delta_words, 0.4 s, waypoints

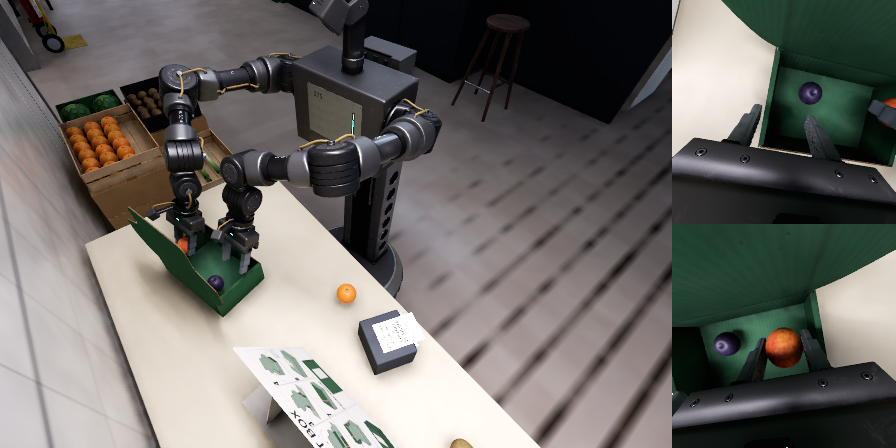R -439 818 623, -22 93 -29, -80 0 60, 45. L -274 792 550, -23 93 -29, -78 0 62, 60. Base. Camera 921, 0 75 66, 100 -1 0

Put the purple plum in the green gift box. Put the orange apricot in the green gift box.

R right 20 down 70 near 24 tipaway 0 close 2 L right 120 near 20 tipaway 5 ccw 1 tipright 4 open 14 B500500500
